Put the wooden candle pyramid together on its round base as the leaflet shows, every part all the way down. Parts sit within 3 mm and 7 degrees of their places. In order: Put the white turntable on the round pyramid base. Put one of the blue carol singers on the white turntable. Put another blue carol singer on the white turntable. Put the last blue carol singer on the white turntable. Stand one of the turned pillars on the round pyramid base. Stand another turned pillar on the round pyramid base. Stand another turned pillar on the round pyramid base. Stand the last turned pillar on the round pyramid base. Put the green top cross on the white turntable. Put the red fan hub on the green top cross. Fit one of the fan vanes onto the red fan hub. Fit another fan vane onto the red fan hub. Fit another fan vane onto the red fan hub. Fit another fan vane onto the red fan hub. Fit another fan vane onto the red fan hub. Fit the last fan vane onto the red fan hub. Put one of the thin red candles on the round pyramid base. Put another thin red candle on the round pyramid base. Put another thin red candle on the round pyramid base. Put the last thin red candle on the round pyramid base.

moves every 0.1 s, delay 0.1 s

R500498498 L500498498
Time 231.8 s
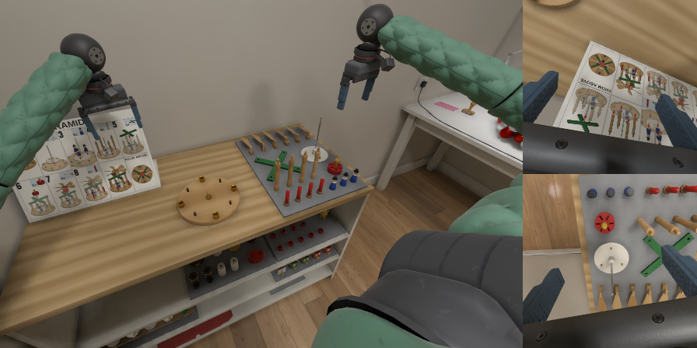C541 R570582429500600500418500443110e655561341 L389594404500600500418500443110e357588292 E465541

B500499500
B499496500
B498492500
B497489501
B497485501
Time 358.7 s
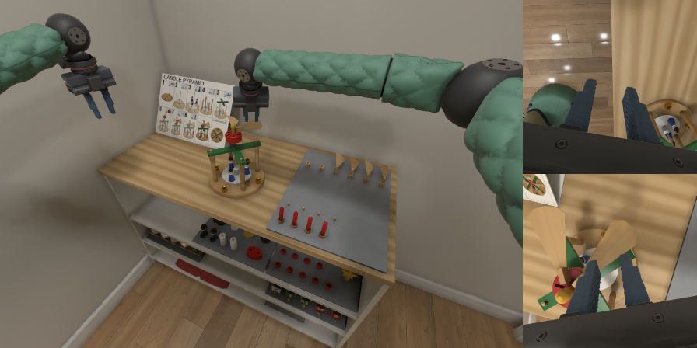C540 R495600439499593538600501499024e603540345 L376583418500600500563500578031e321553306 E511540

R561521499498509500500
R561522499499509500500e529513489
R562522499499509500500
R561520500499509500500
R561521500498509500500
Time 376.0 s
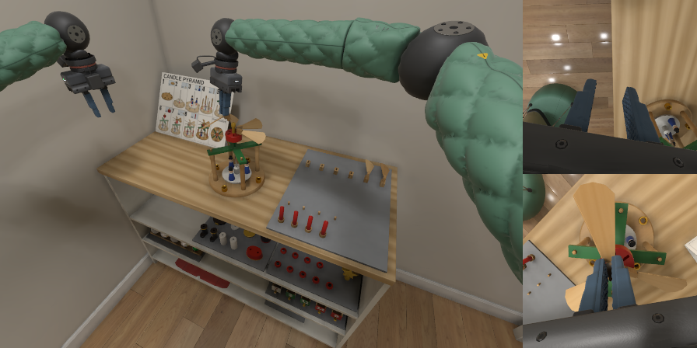C540 R465590427488599490441501581007e571528350 L376582418500600500563500578031e321552306 E511540

R501517498
R501511498501500500500
R501504499
hold
hold
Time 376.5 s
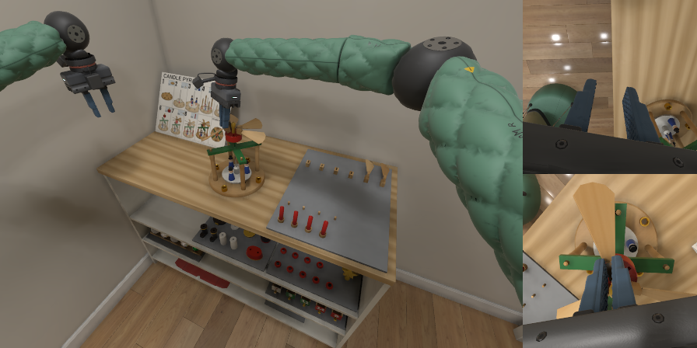C540 R465598427488599491442500581007e571531351 L376582418500600500563500578031e321552306 E511540

R501499498
R501501498499499501500
R501501497
R500501497
R500500497
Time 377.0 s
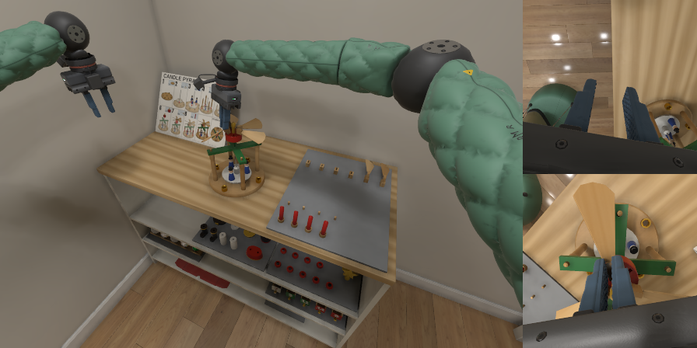C540 R465599426487599490441501581007e571532351 L376582418500600500563500578031e321552306 E511540

R500501498
R502502500496500505500
R503503501492500511500
R505505502491501513500
R505504501493501511500
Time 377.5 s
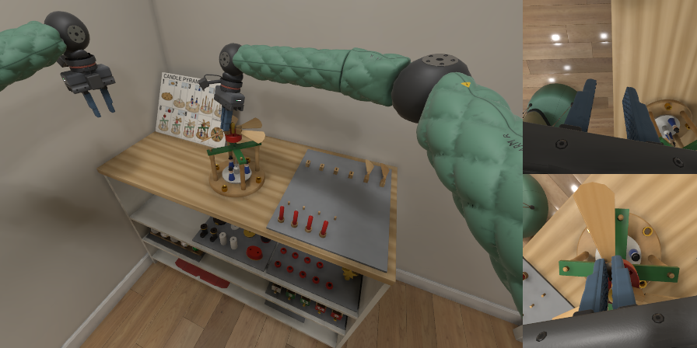C540 R466601427475595481441501581007e575540352 L376582418500600500563500578031e321552306 E511540

R503502499496500506500
hold
R499499498500500500500
hold
hold
